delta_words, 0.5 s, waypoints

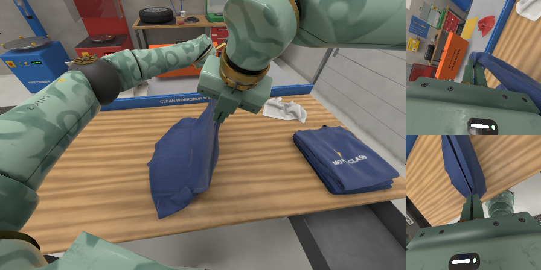R 36 225 279, -15 93 32, 94 24 -25, 3. L 44 265 683, 25 46 85, 25 82 -52, 4. Base. Head 17 46. Camera 1473, 0 72 70, 100 0 0

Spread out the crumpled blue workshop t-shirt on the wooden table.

R left 5 tipaway 0 close 3 L left 5 away 1 tipaway 0 close 2 B500501500 E501500
